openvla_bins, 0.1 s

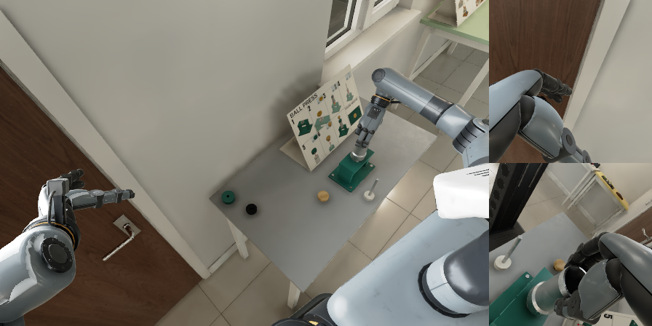R 459 -91 1079, 2 57 82, -60 66 -45, 40, tips 17 20 124, 26 77 124, 6 78 125, -14 43 56. L -262 44 518, 36 -20 91, 93 20 -32, 96, tips 17 13 122, 29 -106 123, 6 -107 125, -18 -107 121. Camera 1102, -10 -57 -82

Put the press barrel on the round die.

127 129 129 129 130 127 68 128 128 128 128 128 128 128 128 128 128 128 128 128 128 128 128 128 128 255 128 128 128 128 128 128 128 128 128 128 128 128
